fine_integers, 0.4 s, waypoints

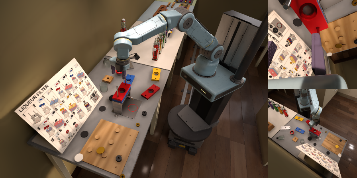R 704 -22 1085, 4 3 -100, -40 92 1, 64. Base. Camera 1024 636 1689, -37 -62 -69, -87 50 1
70353,-2224,108475,-6372,30297,306,6352,0,0,0

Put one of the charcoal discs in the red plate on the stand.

74568,-4563,106153,3027,29719,2309,6352,-18,-14,4
